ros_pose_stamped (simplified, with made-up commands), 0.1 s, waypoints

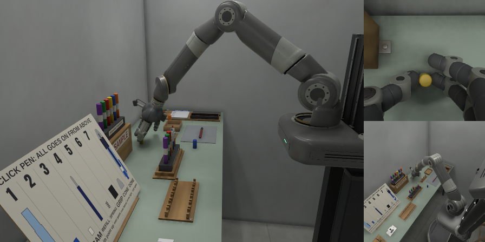R 741 -224 38, 44 -2 -90, -5 -100 0, 14, tips 0 -19 175, 30 14 177, 0 18 178, -30 121 160. Base. Camera 365 950 522, 15 -94 -32, -99 -15 -1
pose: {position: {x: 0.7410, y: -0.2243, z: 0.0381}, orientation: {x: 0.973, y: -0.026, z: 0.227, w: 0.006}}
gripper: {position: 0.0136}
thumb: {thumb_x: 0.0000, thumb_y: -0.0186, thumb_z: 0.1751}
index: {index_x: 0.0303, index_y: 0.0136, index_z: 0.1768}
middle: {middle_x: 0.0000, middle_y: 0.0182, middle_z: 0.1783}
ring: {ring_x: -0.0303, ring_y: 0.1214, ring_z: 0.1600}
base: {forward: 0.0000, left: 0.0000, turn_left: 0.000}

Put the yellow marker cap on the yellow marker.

pose: {position: {x: 0.7375, y: -0.2212, z: 0.0658}, orientation: {x: 0.973, y: -0.026, z: 0.227, w: 0.006}}
gripper: {position: 0.0001}
thumb: {thumb_x: 0.0000, thumb_y: -0.0097, thumb_z: 0.1720}
index: {index_x: 0.0303, index_y: 0.0083, index_z: 0.1755}
middle: {middle_x: 0.0000, middle_y: 0.0077, middle_z: 0.1743}
ring: {ring_x: -0.0303, ring_y: 0.1111, ring_z: 0.1680}
base: {forward: 0.0001, left: 0.0000, turn_left: 0.000}
